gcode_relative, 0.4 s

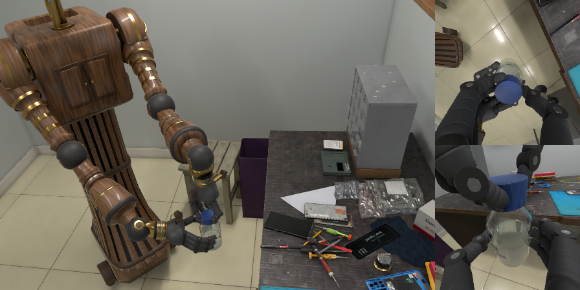R 706 104 75, 44 85 -29, 88 -47 -4, 63, tips 0 -36 145, 23 43 146, 0 45 146, -23 45 146. L 712 109 160, -2 0 -100, 99 11 -2, 41, tips 0 31 145, 23 -12 147, 0 -27 147, -23 -18 147. Camera 1425 -279 1014, -69 43 -59, 59 81 -9

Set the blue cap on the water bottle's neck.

T1 G91 G1 X0.0 Y0.0 Z0.0 A0.0 B0.0 C0.0 S48.2
T2 G91 G1 X0.3 Y0.4 Z0.9 A-0.2 B0.2 C17.4 S52.1
T2 M100 (thumb) 0.0 13.2 1.1
T2 M100 (index) 0.0 -11.9 0.8
T2 M100 (middle) 0.0 -11.1 0.8
T2 M100 (ring) 0.0 -14.4 1.0
